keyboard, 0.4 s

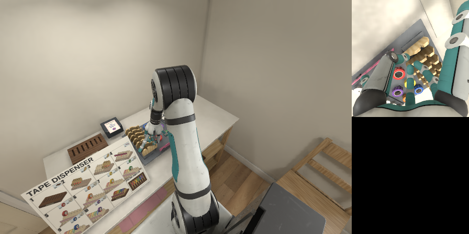R -146 714 550, -19 97 -17, -67 0 74, 16, tips 0 -16 147, 112 -36 130, 9 13 146, -10 13 146, -112 -36 130. Base. Camera 1599, 0 68 74, 100 0 0

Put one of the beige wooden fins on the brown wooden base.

> a19 f23 s16
